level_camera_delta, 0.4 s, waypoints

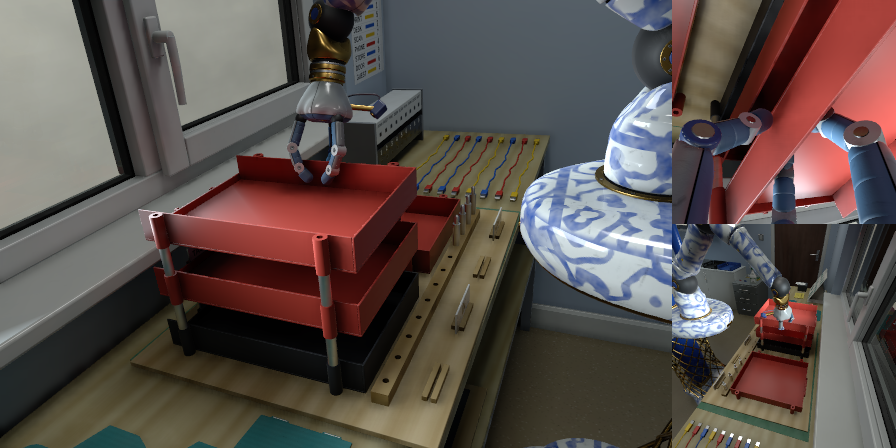R -51 299 834, -15 93 -34, -39 -37 -84, 22, tips 0 -19 147, 16 9 147, -17 10 146. Base. Camera 519, -4 42 90, 100 8 0

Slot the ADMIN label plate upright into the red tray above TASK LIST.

R526448510501512499547t500474500i523513500m478513500
